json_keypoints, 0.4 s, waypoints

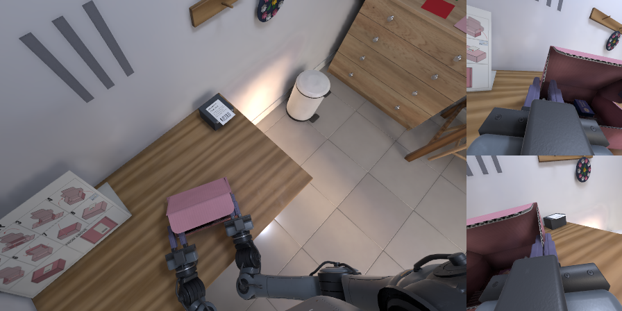R 350 -68 124, 99 -10 7, -10 -99 -4, 6. L 329 149 123, 100 -4 7, -5 -100 1, 20. Base. Camera 212 -21 927, 34 -14 -93, -38 -93 0
{"right": {"points": [231.2, -56.0, 115.3, 351.6, -54.9, 124.3, 349.1, -80.9, 123.3]}, "left": {"points": [209.8, 154.3, 115.2, 328.5, 128.9, 123.4, 330.3, 169.1, 123.2]}, "base": [0.0, 0.0, 0.000]}

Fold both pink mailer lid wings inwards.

{"right": {"points": [231.1, -55.6, 115.1, 351.2, -57.6, 123.9, 349.2, -77.8, 123.1]}, "left": {"points": [202.0, 200.2, 126.1, 301.7, 122.4, 131.9, 328.6, 197.9, 126.0]}, "base": [-0.1, 0.1, 0.000]}
